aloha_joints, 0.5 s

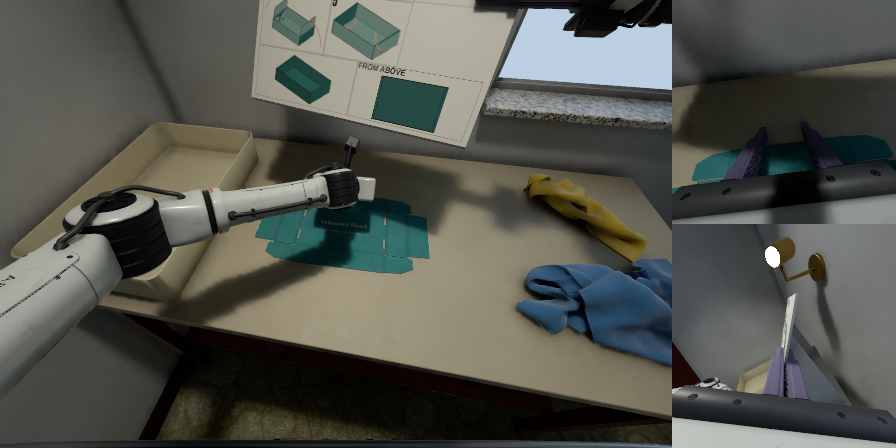R joints 107 55 -105 66 2 57 -53, 635 -208 432, 38 92 -8, 78 -37 -51, 3. L joints 69 5 -91 66 23 -56 75, 682 -32 31, 75 -11 -65, -14 -99 0, 60. Torso joints 355. Base. Head 0 50. Camera 147 0 519, 64 0 -77, 0 -100 0
[1.197, 0.090, -1.596, 1.154, 0.404, -0.979, 1.311, 0.47, 1.875, 0.952, -1.836, 1.160, 0.039, 0.997, -0.924, 0.02, 0.355, 0.000, 0.000, 0.000, 0.001, 0.881]

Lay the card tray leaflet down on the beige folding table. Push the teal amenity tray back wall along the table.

[1.190, 0.080, -1.597, 1.130, 0.389, -0.958, 1.313, 0.47, 1.864, 0.956, -1.828, 1.164, 0.053, 0.994, -0.937, 0.00, 0.355, 0.000, 0.000, 0.000, 0.002, 0.880]
